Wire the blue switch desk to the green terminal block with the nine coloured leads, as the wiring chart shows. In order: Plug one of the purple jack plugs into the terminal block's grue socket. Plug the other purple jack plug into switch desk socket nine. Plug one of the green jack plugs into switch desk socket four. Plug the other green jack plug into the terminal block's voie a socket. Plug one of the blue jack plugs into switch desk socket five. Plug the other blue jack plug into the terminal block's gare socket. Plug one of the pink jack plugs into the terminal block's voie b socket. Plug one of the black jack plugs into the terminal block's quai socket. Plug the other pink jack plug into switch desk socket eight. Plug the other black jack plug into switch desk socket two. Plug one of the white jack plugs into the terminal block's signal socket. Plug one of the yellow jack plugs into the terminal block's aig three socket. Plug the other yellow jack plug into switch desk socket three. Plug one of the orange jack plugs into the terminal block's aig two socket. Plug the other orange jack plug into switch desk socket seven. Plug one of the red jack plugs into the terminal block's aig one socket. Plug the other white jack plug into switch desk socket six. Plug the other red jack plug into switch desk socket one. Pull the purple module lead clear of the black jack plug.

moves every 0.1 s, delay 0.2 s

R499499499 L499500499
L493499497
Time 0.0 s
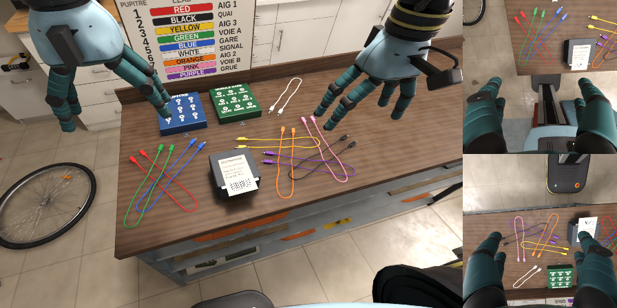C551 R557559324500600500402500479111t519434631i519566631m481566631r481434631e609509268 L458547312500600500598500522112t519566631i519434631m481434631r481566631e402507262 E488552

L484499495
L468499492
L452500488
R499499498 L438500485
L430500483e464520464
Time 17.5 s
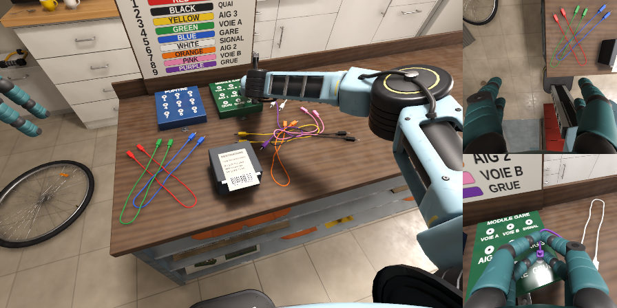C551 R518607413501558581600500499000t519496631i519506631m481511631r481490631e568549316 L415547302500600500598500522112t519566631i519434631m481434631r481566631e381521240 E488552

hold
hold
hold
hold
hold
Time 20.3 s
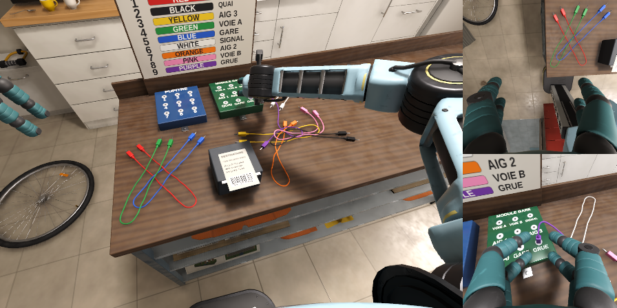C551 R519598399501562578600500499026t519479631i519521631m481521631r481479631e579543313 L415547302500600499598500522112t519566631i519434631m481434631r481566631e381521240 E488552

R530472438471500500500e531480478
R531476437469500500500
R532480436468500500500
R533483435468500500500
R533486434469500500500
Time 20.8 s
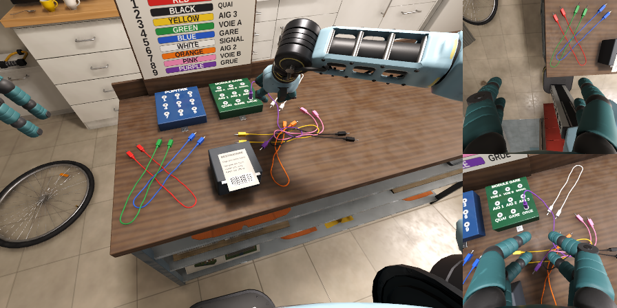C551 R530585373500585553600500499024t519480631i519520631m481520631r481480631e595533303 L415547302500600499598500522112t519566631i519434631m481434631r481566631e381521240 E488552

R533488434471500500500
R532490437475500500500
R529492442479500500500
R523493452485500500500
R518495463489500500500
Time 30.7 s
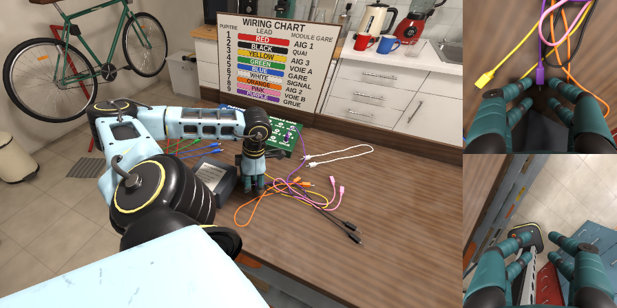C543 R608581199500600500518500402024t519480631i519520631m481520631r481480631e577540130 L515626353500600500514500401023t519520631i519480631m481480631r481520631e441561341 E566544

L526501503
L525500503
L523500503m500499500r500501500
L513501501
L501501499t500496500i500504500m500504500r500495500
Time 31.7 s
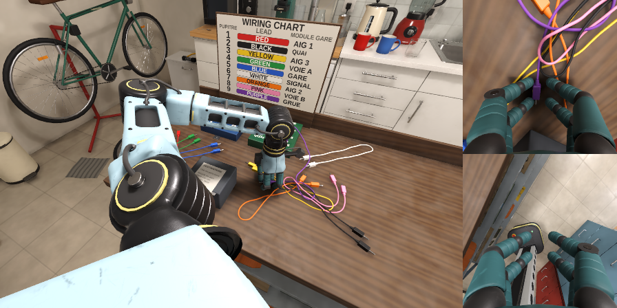C543 R607581199500600500518500402024t519480631i519520631m481520631r481480631e577540130 L528626355500600500514500401017t518516631i519483631m481483631r481516631e453555348 E566544

Lt500495500i500505500m500505500r500495500
Lt500495500i500505500m500505500r500495500
L499503499t500501500i500499500m500505500r500495500
L499504499t500499500i500502500m500501500r500499500
Lt500489495i500516493m500515493r500486493
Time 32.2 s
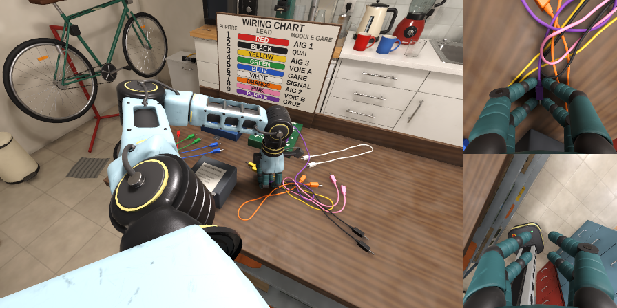C543 R607581199500600500518500402024t519480631i519520631m481520631r481480631e577540130 L527626355500600500513500401005t518510631i519488631m481489631r481510631e453555348 E566544

Lt500480490i500529484m500527484r500473484
Lt500476485i500536475m500534476r500467476
Lt500479487i500533478m500529480r500472480
L499504500499500501500t500480488i500532479m500526482r500476483
L499502500i500533478m500528481r500475482
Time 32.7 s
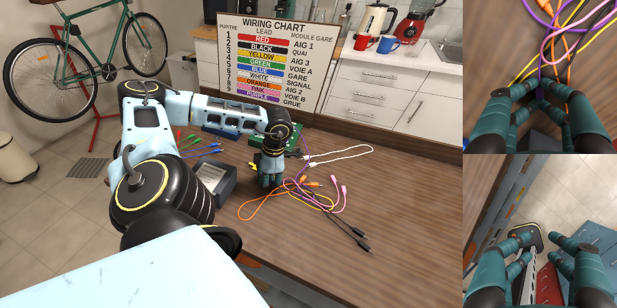C543 R608581199500600500518500402024t519480631i519520631m481520631r481480631e577540130 L527626355500600500514500401000t519507630i519491631m481496629r481502628e453555348 E566544

L499498500t499479488i500534477m500529480r500474481
L498487500i500534476m500530478r500473480
L497473502501499498500i500533477m500529479r500475482
L495453508501497494500t500483491i500529482m500525484r500479487
L492439515502493489500t500486493i500523487m500520488r500484491
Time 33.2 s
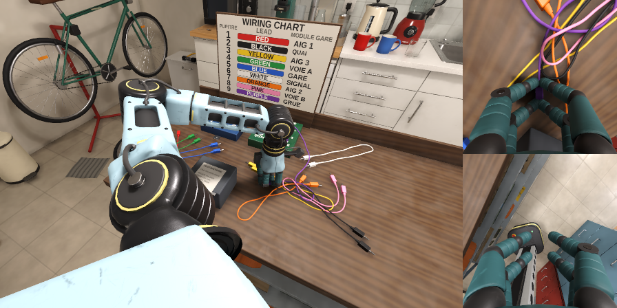C543 R607581199500600500518500402024t519480631i519520631m481520631r481480631e577539130 L527625354499600499514499401000t519506629i519491630m481495629r481502627e453555348 E566544

L488433527503489485500t500490496i500518491m500515492r500489495
L483435540504486482500t499494498i500512495m500509496r500495498
L478444552506484479500t499497499i500508497m500505497r500498499
L475455561508482477500t500495499m500507497r500497499e475519478
L473468566510481476500t500494498i500510496m500508496r500495498e479522478
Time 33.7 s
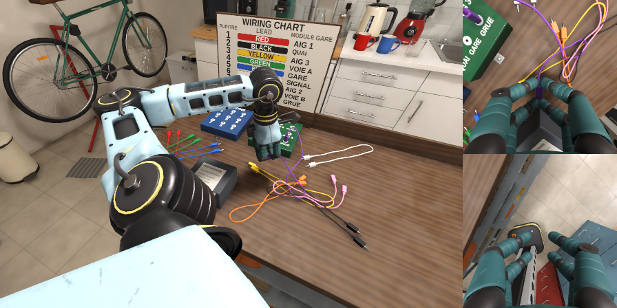C543 R607581199500600500518500402024t519480631i519520631m481520631r481480631e577540130 L524601363515599503524500403000t519507630i519491631m481493630r481503629e443558342 E566544

L472478570511480476500t500493497i500512495m500510495r500494497e484523480
L474487572513480477500t500492496i500514494m500512494r500492496e488520483
L479494573515480478500t500491496i500515493m500513494r500491496e492516487
L488500574516481479500i500516492m500514493r500490495e498512494
L495506573516482480500t500490495i500517491m500515492r500489494e504509500
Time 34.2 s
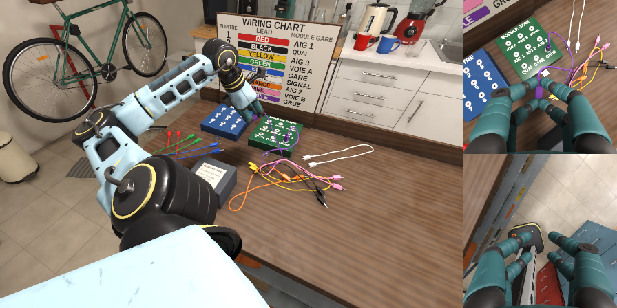C543 R608581199500600500518500402024t519480631i519520631m481520631r481480631e577539130 L515588391544587523549499413001t519507631i519490631m481493630r481504629e435567334 E566544

L493518565515484483500t500489495i500519491m500516492r500487494e504510500
L487531554514486486500t500488494i500519490m500517491r500486493e501512496
L482540536510490491500i500521490m500518490r500485493e498515491
L481542521507493494500t500489495i500518491m500516492r500488494e497515490
L486537509t499494497i500512495m500510495r500494497
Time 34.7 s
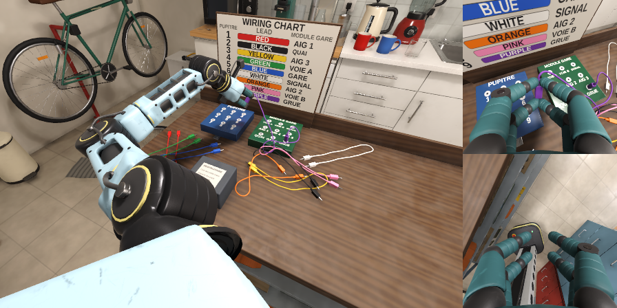C543 R608581199500600500518500402024t519480631i519520631m481520631r481480631e577539130 L512592420555566550568499427000t519507630i519491631m481493630r481504629e435571333 E566544

L492529503t499496498i500508497m500507497r500497499
L497518500
L498510499
Lt500494498i500510496m500508496r500495498
Lt500493497i500511495m500510495r500494497
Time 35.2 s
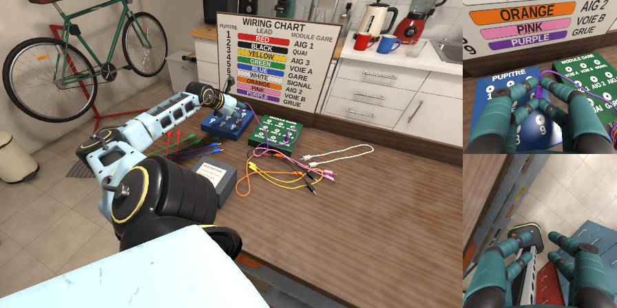C543 R608581199500600500518500402024t519480631i519520631m481520631r481480631e577539130 L507606426555560557572499431001t519507631i519491631m481492631r481504629e435575330 E566544

Lt500492497i500513495m500511495r500493497
Lt500493497i500512495m500510495r500494497
Lt500495498i500509496m500507497r500497499
hold
hold
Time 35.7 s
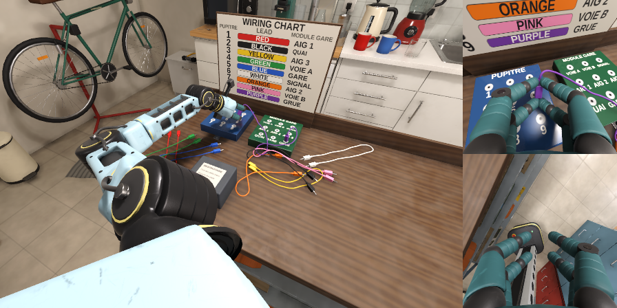C543 R608581199500600500518500402024t519480631i519520631m481520631r481480631e577539130 L507608426555560558572500431001t519507631i519491631m481492631r481504629e434575330 E566544

hold
L500498498
hold
hold
L500499499
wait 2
L499491494
L499482486500500501500
L499475472496501505500e491497492
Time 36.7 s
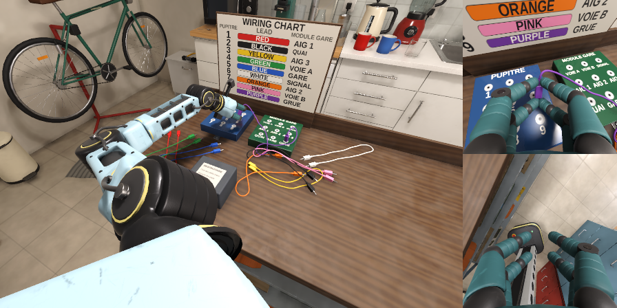C543 R608581199500600500518500402024t519480631i519520631m481520631r481480631e577539130 L507608426555560558572500431001t519507631i519491631m481492631r481504629e434575330 E566544

L500474459490501510500e490492493
L501481449483501516500e495485502
L501491445477502522500e501478511
L499503446473502526500e508475519
L496513449471503529500e515476524
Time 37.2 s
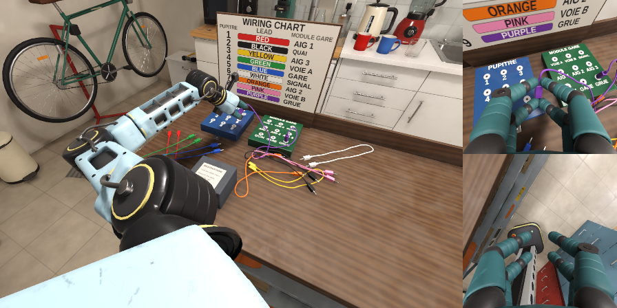C543 R608581199500600500518500402024t519480631i519520631m481520631r481480631e577539130 L507599412548573549572500430001t519507631i519491631m481492631r481504629e431573328 E566544

L491524453471502529500
L485532458472502528500
L481538465476502524500
L479541471481502519500
L481540478488501512500
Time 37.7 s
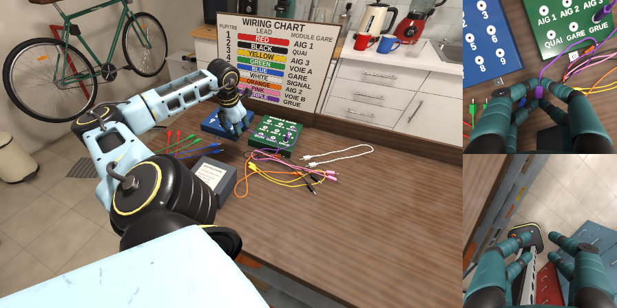C543 R608581199500600500518500402024t519480631i519520631m481520631r481480631e577540130 L503608391514598514570500428001t519507631i519491631m481492631r481504629e435564335 E566544

L485536485e498502498
L490529490e497503497
L495522495i500508497e499505498
Lt500499499i500504498m500502498r500501500e499501499
Lt500507500i500496499m500494500r500509501
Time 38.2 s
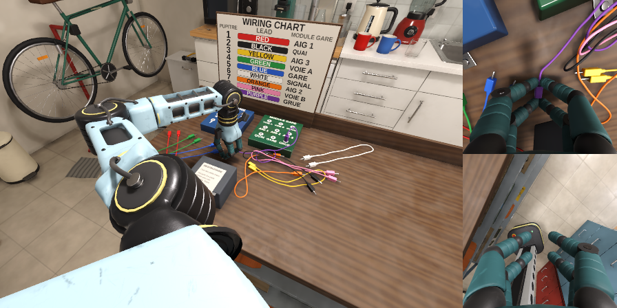C543 R607581199500600500518500402024t519480631i519520631m481520631r481480631e577539130 L497624383500600500569500428001t519507631i519491631m481492631r481504629e437561337 E566544

Lt500512500i500490499m500488500r500515502
L499501499t500512501i500490500m500487501r500515502
Lm500490501r500509501
Lm500494501r500505501
Lt500503500i500499500m500498500
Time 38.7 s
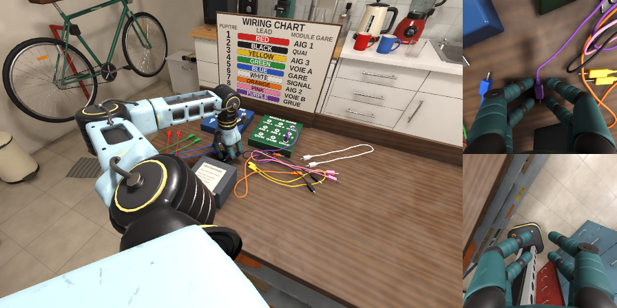C543 R608581199500600500519500402024t519480631i519520631m481520631r481480631e577539130 L497626383500600500569499428021t519518631i519482631m481482631r481518631e436562337 E566544

Lm500500501r500501500
Lt499500500m500501500
Lt500499500
L500500499
Lt500499500
hold
hold
Lm500501500
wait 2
L504500505500496500500
L508500511500491500500
L512501515500488500500
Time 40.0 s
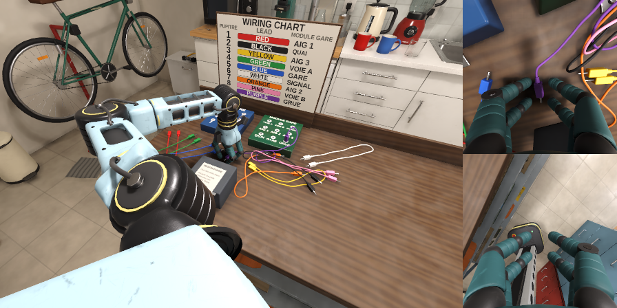C543 R608581199500600500518500402024t519480631i519520631m481520631r481480631e577539130 L497626383500600500569500428024t518520631i519480631m481480631r481521631e436562337 E566544

L512501515500487500500t500495500i500504500m500505500r500495500
L508501511501491500500
L504502506t500495500i500504500r500495500
Lt500495500i500504500m500504500r500495500
Lt500495500i500504500m500504500r500496500
